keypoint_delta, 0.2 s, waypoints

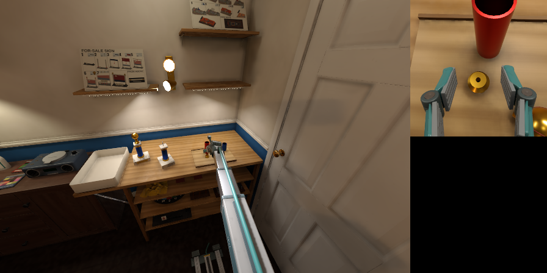R 23 702 958, -23 70 68, 95 0 31, 53. Camera 783, 0 50 86, 100 0 0

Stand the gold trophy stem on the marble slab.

R497533504
